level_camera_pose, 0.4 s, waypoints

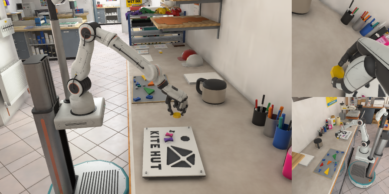R 159 685 1212, 1 100 0, 98 -1 -18, 25, tips 21 34 176, 22 97 178, 9 64 89, -15 61 79, -31 59 72. Base. Camera 764, -2 43 90, 100 4 0
R540671553501600500598499482025t500500500i500500500m500500500r500500500l500500500 B500500500

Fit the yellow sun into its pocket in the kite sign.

R544673519501600500600499494009t501509498i501492498l501499501
